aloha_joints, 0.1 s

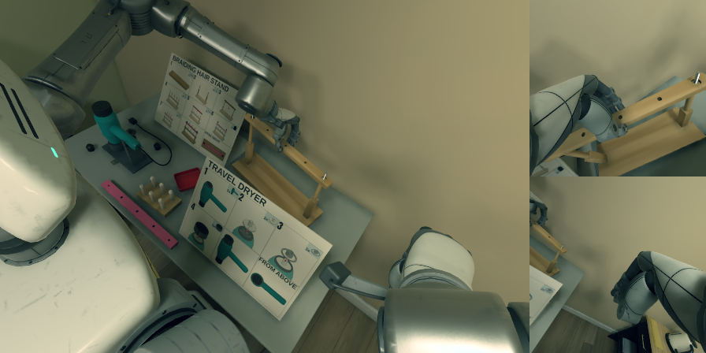R joints 149 127 -104 140 -90 85 -140, 367 -361 480, 23 -10 -97, 97 2 23, 0, tips 23 48 87, 19 51 134, 6 47 80, -10 43 71. L joints 101 49 -98 99 -112 48 -96, 649 36 257, 0 -18 -98, -100 9 -2, 24, tips 15 -28 134, 26 -68 135, 7 -69 135, -11 -47 60. Torso joints 731. Base. Camera 102 -264 861, 52 34 -78, 66 -75 11
[1.765, 0.854, -1.717, 1.725, -1.955, 0.836, -1.682, 0.24, 0.015, -0.028, 0.134, 0.026, -0.068, 0.135, 0.007, -0.069, 0.135, -0.011, -0.047, 0.060, 2.608, 2.208, -1.817, 2.446, -1.578, 1.476, -2.443, 0.00, 0.023, 0.048, 0.087, 0.019, 0.051, 0.134, 0.006, 0.047, 0.080, -0.010, 0.043, 0.071, 0.731, 0.000, 0.000, 0.000]

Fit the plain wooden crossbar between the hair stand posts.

[1.761, 0.853, -1.717, 1.726, -1.962, 0.835, -1.677, 0.09, 0.010, -0.051, 0.127, 0.024, -0.058, 0.132, 0.006, -0.058, 0.129, -0.011, -0.046, 0.060, 2.608, 2.209, -1.817, 2.446, -1.578, 1.476, -2.443, 0.00, 0.023, 0.048, 0.087, 0.019, 0.051, 0.135, 0.006, 0.047, 0.080, -0.011, 0.043, 0.072, 0.731, 0.000, 0.000, 0.000]
